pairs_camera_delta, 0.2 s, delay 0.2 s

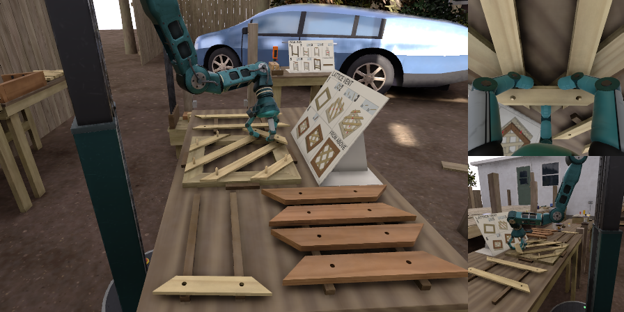R 119 -70 1117, 2 89 45, -30 -43 85, 46, tips 0 -31 139, 26 15 137, -29 17 138. Base. Camera 1321, -1 -90 -45

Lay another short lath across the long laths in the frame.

position x=+0 y=+6 z=+3 grip=+5 thumb thumb_x=+0 thumb_y=-5 thumb_z=+4 index index_x=+5 index_y=+3 index_z=+6 middle middle_x=-2 middle_y=+1 middle_z=+5 | base forward=+0 left=+0 turn_left=+0.0
